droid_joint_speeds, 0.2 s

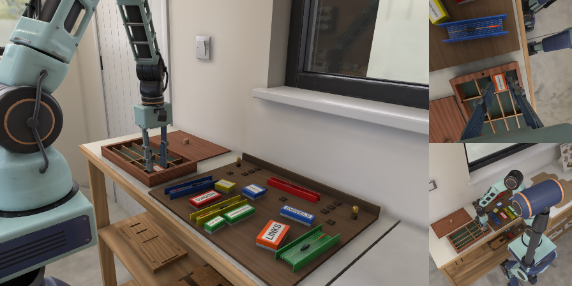R joints -10 28 22 120 -19 35 -47, 391 196 53, 0 -1 -100, -100 -3 0, 36. Torso joints 343. Base. Camera -46 -588 433, 61 72 -34, 76 -65 1

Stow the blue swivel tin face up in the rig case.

[0.08, -0.13, 0.07, -0.01, 0.08, 0.13, -0.09, 0.74, 0.000, 0.000, 0.000, 0.00]
